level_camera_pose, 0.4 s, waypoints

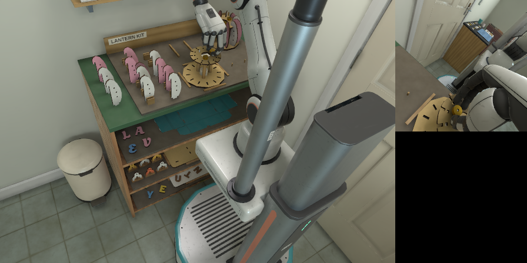R 113 691 1100, 0 100 0, 62 0 -78, 23, tips 20 44 177, 34 90 178, 9 87 178, -13 58 85, -30 57 77. Base. Camera 1699, 5 75 65, 100 -7 0
R528673525500600500562500422023t500500500i500500500m500500500r500500500l500500500 B500500500

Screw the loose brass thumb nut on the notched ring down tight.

R528672525500600500570500429025m500502500r500499505l500500504
